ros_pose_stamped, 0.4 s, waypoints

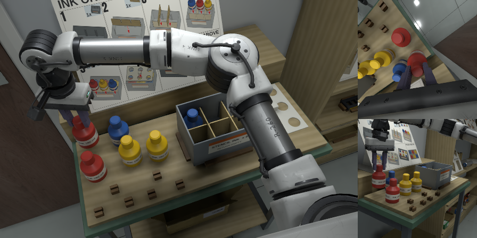R 683 392 149, 0 0 -100, 30 95 0, 29. Camera 199 205 716, 60 -9 -79, -20 -98 -5
pose: {position: {x: 0.6826, y: 0.3920, z: 0.1488}, orientation: {x: 0.152, y: 0.988, z: 0.002, w: 0.001}}
gripper: {position: 0.0291}

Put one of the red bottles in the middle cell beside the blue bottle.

pose: {position: {x: 0.6809, y: 0.3365, z: 0.2250}, orientation: {x: 0.152, y: 0.988, z: 0.002, w: 0.001}}
gripper: {position: 0.0000}
